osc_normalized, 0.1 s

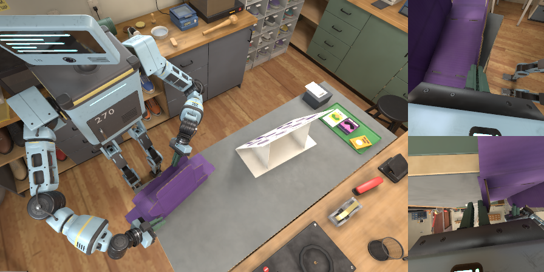R 563 -152 47, 6 85 -53, -99 1 -10, 10. L 392 72 54, 18 -67 -72, -97 -1 -24, 3. Base. Camera 854 -182 1114, -38 38 -84, 70 71 1

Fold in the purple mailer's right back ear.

[0.029, -0.048, -0.035, -0.020, 0.091, -0.060, 0.81, 0.010, -0.004, 0.000, 0.027, 0.067, 0.014, 1.00, 0.000, 0.000, 0.000]
